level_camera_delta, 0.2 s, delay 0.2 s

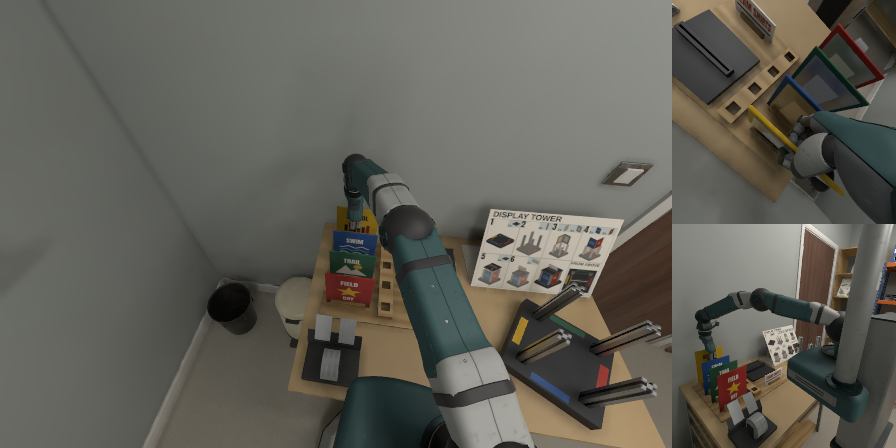R 77 737 673, 9 80 60, -12 60 -79, 0, tips 19 59 114, 23 69 93, 5 72 98. Base. Head 18 50. Camera 937, 0 77 64, 100 0 0

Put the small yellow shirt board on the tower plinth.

R546435472499519500500t502509493i500499500m500499500 B500500500
